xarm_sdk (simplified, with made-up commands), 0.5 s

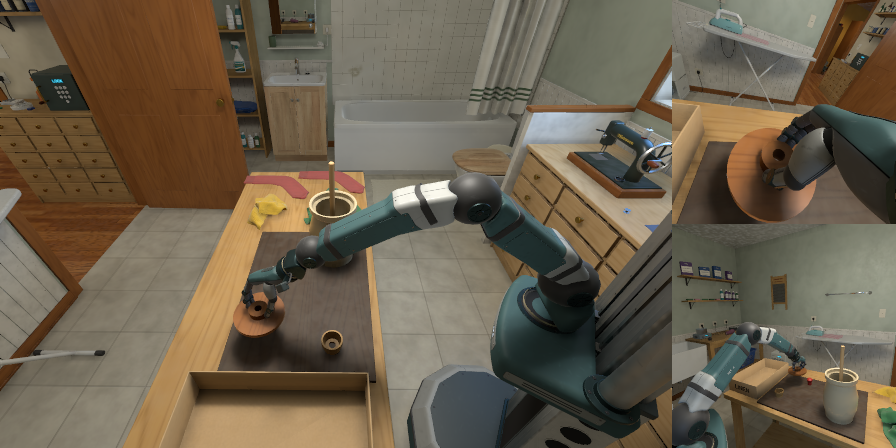R 692 376 129, 2 39 -92, 100 3 4, 43, tips 15 15 124, 21 73 125, 4 72 125. Camera 248 675 799, 43 -65 -62, -84 -54 -1
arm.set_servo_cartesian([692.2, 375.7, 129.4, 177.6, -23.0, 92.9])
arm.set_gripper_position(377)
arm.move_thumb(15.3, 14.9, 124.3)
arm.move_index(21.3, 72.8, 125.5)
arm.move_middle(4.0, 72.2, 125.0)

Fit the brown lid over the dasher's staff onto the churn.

arm.set_servo_cartesian([693.3, 302.1, 228.0, 177.8, -23.1, 87.5])
arm.set_gripper_position(245)
arm.move_thumb(16.2, 31.6, 121.5)
arm.move_index(20.6, 62.6, 123.4)
arm.move_middle(4.3, 65.7, 123.2)
